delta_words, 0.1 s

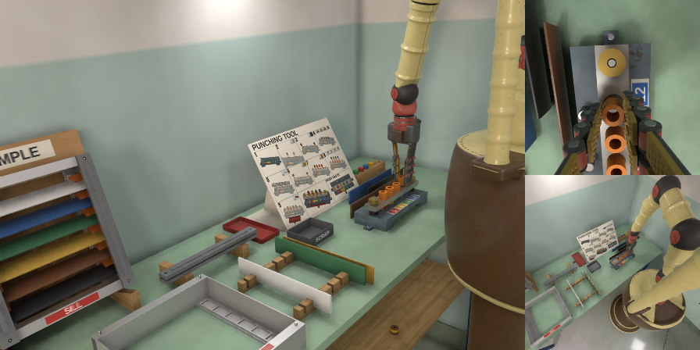R 429 553 1493, 0 100 0, 73 0 -68, 23. Base. Camera 1483, -2 33 94, 100 7 0

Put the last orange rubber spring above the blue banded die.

R right 1 away 1 tipaway 0 close 2 B500500500
